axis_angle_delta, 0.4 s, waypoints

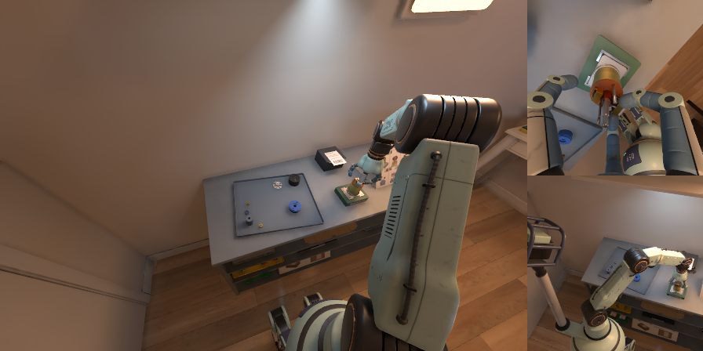R 392 -372 912, -11 4 -99, -99 -3 11, 49, tips 0 -66 145, 15 6 131, -15 4 131. Base. Camera 48 187 1515, 64 -20 -74, -30 -95 0

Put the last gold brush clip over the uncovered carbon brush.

position: 0.1 0.0 -0.1; rotation: -0.33 -0.13 -0.93 1.3; gripper: 3.3; thumb: 0.0 -0.1 0.0; index: -0.8 -0.1 -0.4; middle: 0.8 0.0 -0.4
base: 0.0 0.0 0.0
